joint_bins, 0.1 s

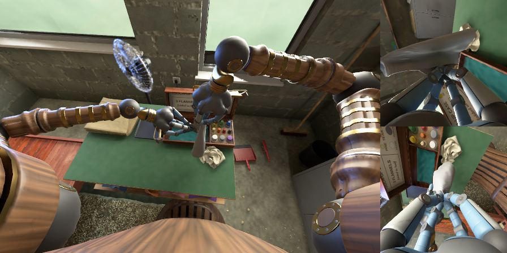R joints 37 81 -78 136 90 -94 -50, 449 -24 1219, 0 18 -98, -84 53 9, 0, tips 0 -10 180, 10 1 179, 0 10 178, -11 3 180. L joints 69 77 -116 129 99 -28 1, 490 40 1085, 7 -84 -53, -74 32 -60, 0, tips 0 10 181, 11 3 184, 0 -9 183, -10 0 183. Torso joints 477. Camera 104 4 1708, 53 4 -85, 7 -100 0

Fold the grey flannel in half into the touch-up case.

133 126 127 131 127 131 128 0 128 128 128 128 128 128 128 128 128 128 128 128 126 137 131 131 127 126 135 0 128 128 128 128 128 128 128 128 128 128 128 128 128
